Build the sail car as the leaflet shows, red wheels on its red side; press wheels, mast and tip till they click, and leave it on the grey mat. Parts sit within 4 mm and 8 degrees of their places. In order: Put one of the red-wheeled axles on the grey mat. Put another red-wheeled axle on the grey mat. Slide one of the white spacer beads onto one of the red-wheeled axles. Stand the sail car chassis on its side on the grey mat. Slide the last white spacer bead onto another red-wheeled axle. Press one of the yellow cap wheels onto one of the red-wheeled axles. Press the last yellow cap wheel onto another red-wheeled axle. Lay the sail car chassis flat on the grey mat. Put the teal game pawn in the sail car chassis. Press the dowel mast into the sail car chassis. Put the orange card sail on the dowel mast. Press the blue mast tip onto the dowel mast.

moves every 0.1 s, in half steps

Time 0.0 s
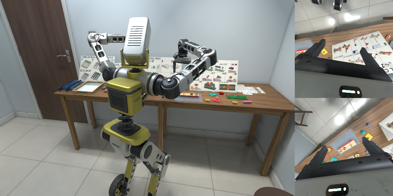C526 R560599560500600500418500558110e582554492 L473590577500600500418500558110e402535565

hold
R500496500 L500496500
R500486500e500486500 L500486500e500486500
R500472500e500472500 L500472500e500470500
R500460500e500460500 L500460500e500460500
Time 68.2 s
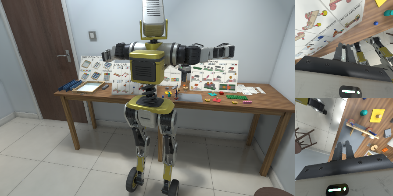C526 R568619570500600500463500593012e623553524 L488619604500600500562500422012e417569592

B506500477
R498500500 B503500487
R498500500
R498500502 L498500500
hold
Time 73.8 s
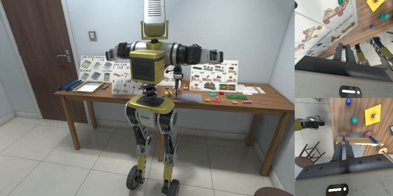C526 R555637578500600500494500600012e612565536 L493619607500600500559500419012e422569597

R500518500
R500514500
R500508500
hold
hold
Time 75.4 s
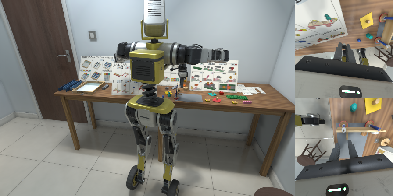C526 R567633576500600500499500600025e619561528 L512621606500600499586500450012e440575603

R597526479500512500526 L594508499502442500500
R598526477500512500500 L592508499500440500500
R600526478500512500500 L592508499500440498500
R597528479500512500500 L594508499500440498500
R597526479500510500500 L594508499502440498500
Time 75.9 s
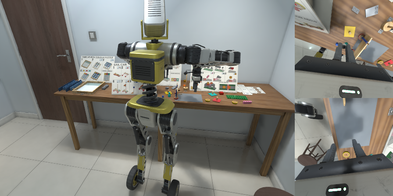C526 R594640570500600500511500599051e627561511 L537623606500600499600500504012e466579603

R597526479500510498500 L592508499502442500500
R593528479500512498500 L590510498500444500500
R589530480500512500500 L586510500500446498500
R568532486500508500500 L565516500500458498500
R534536494e498508500 L535524500500476498500
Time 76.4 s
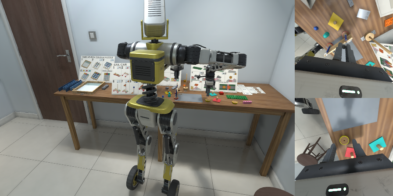C526 R618648565500600500520500598051e630563500 L560626606499600499586501551012e489578596

R508528499e497506508 L512524500500490498500
R500512500e499502506
L500504500
hold
hold
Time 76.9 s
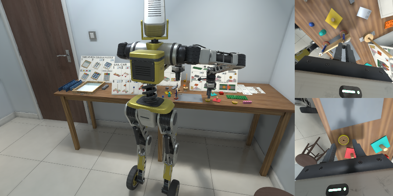C526 R619651565500600500520500598051e630563501 L562629606500600499584500555012e490579595

hold
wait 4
R500524498
R502544498
R502546498
R502534500
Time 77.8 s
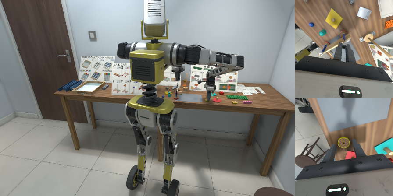C526 R619659564500600500520500598051e629567503 L562629606500600499584500555012e490579595

R500520500
hold
R500500500
R500498500500500500460
R500498500500502500460
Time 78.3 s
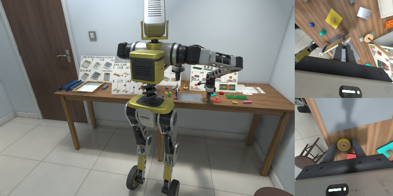C526 R619661564500600500520500598049e628568504 L562629606500600499584500555012e490579595

R500500500500502500460
R502500500500500500490
R500500500500498500490
R500500500500500500490
R500500500
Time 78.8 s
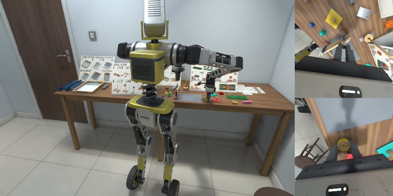C526 R619661564500600500521500598037e628568504 L562629606500600499584500555012e490579595

hold
hold
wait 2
L500514500
L500526500
L500526500
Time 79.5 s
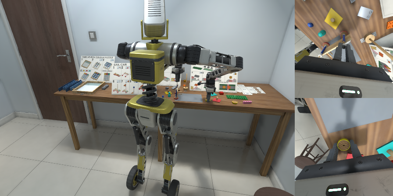C526 R619661564500600500521500598037e628568504 L562633606500600499584500555012e490580594

L500516500
L500512500
L500512500
hold
hold
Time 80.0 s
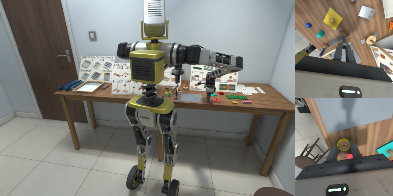C526 R619661564500600500521500598037e628568504 L562636606500600499584500555012e490581594

hold
R500466500 L500508500
R500436500 L500514500
R500434500 L498516500
R500454500 L500514500
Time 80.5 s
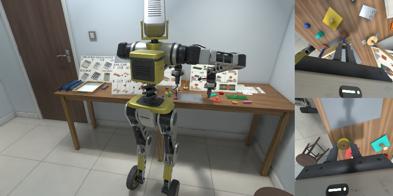C526 R619650564500600500521500598037e630563501 L561638606500600499584500555012e490582593

R500476500 L500510500
hold
hold
hold
L500500500500500500512
hold
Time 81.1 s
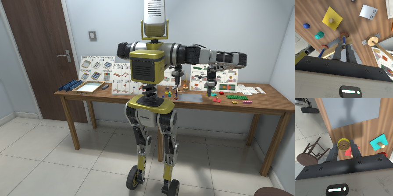C526 R619648564500600500521500598037e630562500 L562639606500600499584500555024e490583593

hold
hold
R493486505503502507500 L500480500
R481460513507506520500 L500444500499502496500
R467446522512512535500 L502424498495508483500
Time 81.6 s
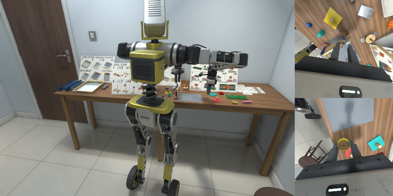C526 R618644566494600502523499597037e631561498 L562634606502600499584499554024e490581594

R454452530516518548500 L503426494487518463500
R447460533516522554500 L503432492483524450527
R444460536518522558500 L502436490482524444500
R446458537518520558500 L502436488482524442500
R447458535515518560500 L502434490484524442500
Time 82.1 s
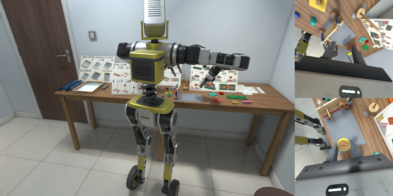C526 R604632575449583522541501591037e631564494 L562615604543588481586466539051e470585599

R447456535513516561500e494522499 L501432492487522441500
R449454535511516561500 L501432492489520439500
R451452534509514561500 L504434491491518439500
R449452531509510563500 L506440487493516442500
R451450532506508564500 L515460484494512456500
